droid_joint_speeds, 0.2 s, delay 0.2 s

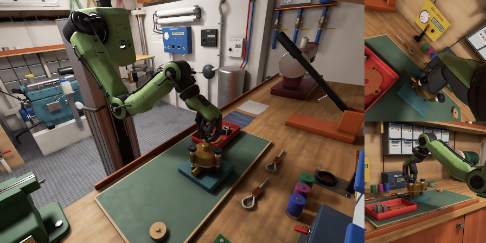R joints 31 9 96 -90 3, 615 -238 1021, -1 -9 -100, 99 -13 0, 13, tips 10 31 123, 23 60 125, 4 58 124, -10 43 56. Torso joints 802. Camera 772 -700 1347, -41 77 -48, 90 44 -6

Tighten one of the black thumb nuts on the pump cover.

[-0.01, 0.00, 0.02, -0.01, 0.00, 1.00, 0.000, 0.000, 0.000, 0.000, 0.000, 0.000, 0.000, 0.000, 0.000, 0.000, 0.000, 0.000, 0.000]
